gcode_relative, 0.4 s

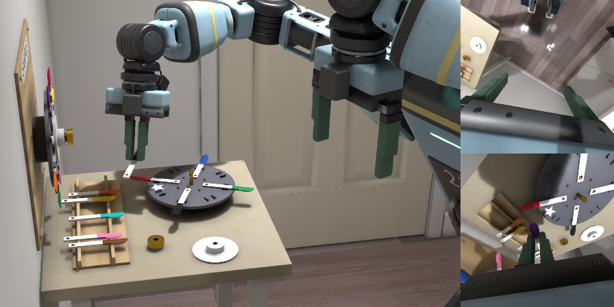R 528 -485 103, 22 23 -95, -73 68 0, 11. L 474 53 322, 0 0 -100, 0 100 0, 110. Base. Camera 1056 701 735, -47 -76 -44, -85 53 0

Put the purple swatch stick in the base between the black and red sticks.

T1 G91 G1 X-5.9 Y16.3 Z-1.1 A-1.0 B1.1 C40.1 S7.7
